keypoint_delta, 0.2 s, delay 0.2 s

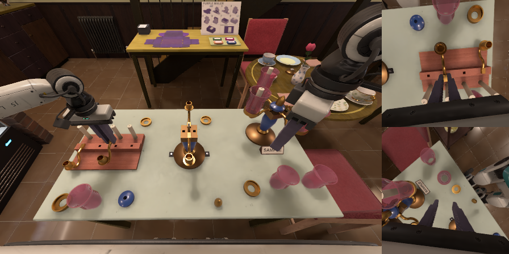R 254 323 223, 0 100 0, -71 0 -71, 45. L -324 459 318, 0 100 1, -100 0 -7, 13. Base. Head 0 50. Camera 549, 0 77 64, 100 0 0

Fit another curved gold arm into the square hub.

R500500500500500500500500500 L567439497513500495485500504 B500500500
